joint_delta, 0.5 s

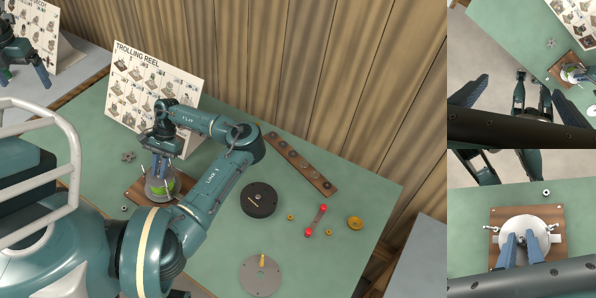R joints 97 32 -107 91 -54 85 -107, 395 -105 110, -48 16 -86, 33 94 0, 17. L joints 147 33 -122 81 -45 102 -140, 438 208 415, -1 0 -100, 0 -100 0, 110. Torso joints 373. Base. Camera -223 -403 990, 64 9 -77, 11 -99 -3

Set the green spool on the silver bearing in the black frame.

R499500500502499499501515 B500500500
